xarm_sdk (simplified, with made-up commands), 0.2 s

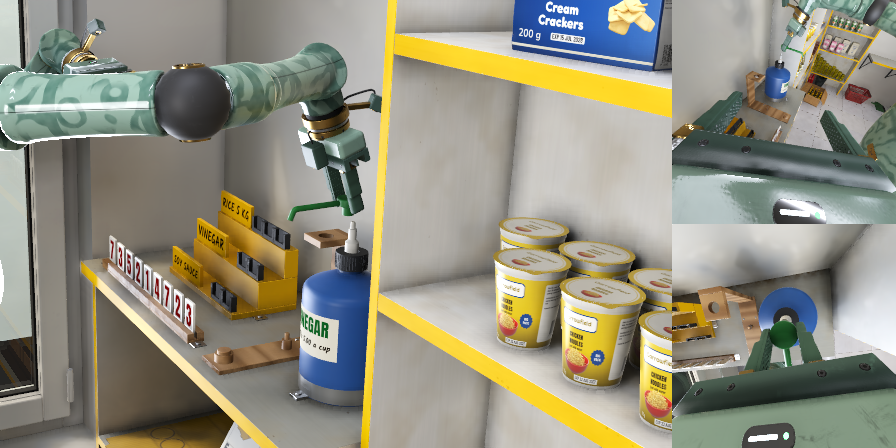R 584 -347 1135, 34 0 -94, 1 -100 0, 34. L 444 153 1219, 25 -93 -28, -97 -24 -5, 110. Base. Camera -298 -1544 1539, 56 78 -28, 82 -57 5
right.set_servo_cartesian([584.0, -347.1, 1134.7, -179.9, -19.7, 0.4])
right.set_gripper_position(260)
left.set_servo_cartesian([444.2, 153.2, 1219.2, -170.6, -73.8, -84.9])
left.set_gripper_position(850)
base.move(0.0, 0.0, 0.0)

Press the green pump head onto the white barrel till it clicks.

right.set_servo_cartesian([594.0, -346.9, 1126.1, -180.0, -20.0, 0.5])
right.set_gripper_position(186)
left.set_servo_cartesian([444.2, 153.4, 1219.1, -170.5, -73.8, -85.0])
base.move(0.2, -0.1, 0.0)
